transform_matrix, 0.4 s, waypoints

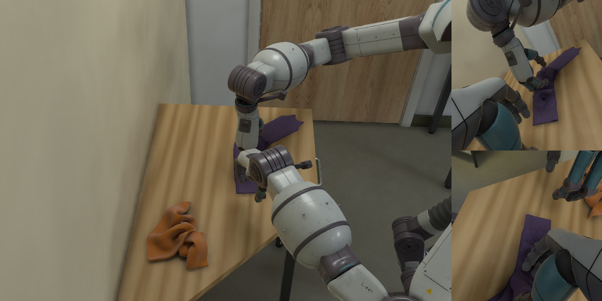R 629 -163 838, -18 -54 -82, 25 78 -57, 45, tips 22 24 153, 30 91 155, 6 89 154. L 636 56 881, 4 -5 -100, -44 90 -6, 55, tips 22 -20 153, 30 -96 155, 6 -96 154. Base. Camera 655 1050 2010, 4 -71 -71, -100 -6 0
right matrix: -0.952 0.246 -0.184 0.629 0.307 0.783 -0.540 -0.163 0.012 -0.571 -0.821 0.838; gripper: 0.045; thumb: 0.022 0.024 0.153; index: 0.030 0.091 0.155; middle: 0.006 0.089 0.154
left matrix: -0.899 -0.437 0.037 0.636 -0.439 0.897 -0.052 0.056 -0.010 -0.063 -0.998 0.881; gripper: 0.055; thumb: 0.022 -0.020 0.153; index: 0.030 -0.096 0.155; middle: 0.006 -0.096 0.154
base: 0.000 0.000 0.000

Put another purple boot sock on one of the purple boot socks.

right matrix: -0.952 0.245 -0.184 0.638 0.306 0.784 -0.540 -0.135 0.012 -0.571 -0.821 0.844; gripper: 0.049; thumb: 0.022 0.023 0.153; index: 0.030 0.093 0.154; middle: 0.006 0.093 0.154
left matrix: -0.899 -0.437 0.036 0.636 -0.439 0.897 -0.053 0.056 -0.010 -0.063 -0.998 0.881; gripper: 0.056; thumb: 0.022 -0.019 0.153
